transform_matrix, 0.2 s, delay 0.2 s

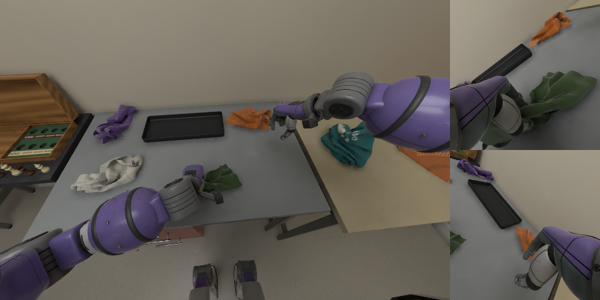R 469 -215 962, 0 0 -100, 91 42 0, 19, tips 15 23 124, 15 71 125, 6 44 75, -10 40 66. L 357 64 827, 1 0 -100, -100 0 -1, 3, tips 15 -33 124, 21 -52 125, 4 -50 123, -13 -47 121. Base. Head -5 55. Camera 142 -6 1342, 57 -5 -82, -9 -100 0
right matrix: -0.424 0.905 -0.002 0.469 0.905 0.424 -0.001 -0.215 0.000 -0.002 -1.000 0.962; gripper: 0.019; thumb: 0.015 0.023 0.124; index: 0.015 0.071 0.125; middle: 0.006 0.044 0.075; ring: -0.010 0.040 0.066
left matrix: 0.001 -1.000 0.007 0.357 -1.000 -0.001 -0.004 0.064 0.004 -0.007 -1.000 0.827; gripper: 0.003; thumb: 0.015 -0.033 0.124; index: 0.021 -0.052 0.125; middle: 0.004 -0.050 0.123; ring: -0.013 -0.047 0.121
base: 0.000 0.000 0.000
head: -0.086 0.958

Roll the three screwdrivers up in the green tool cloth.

right matrix: -0.424 0.905 -0.001 0.469 0.905 0.424 -0.001 -0.215 0.000 -0.002 -1.000 0.962
left matrix: 0.000 -1.000 -0.002 0.355 -1.000 0.000 -0.005 0.065 0.005 0.002 -1.000 0.821; gripper: 0.000; thumb: 0.016 -0.043 0.121; index: 0.020 -0.046 0.123; middle: 0.005 -0.047 0.124; ring: -0.013 -0.048 0.122
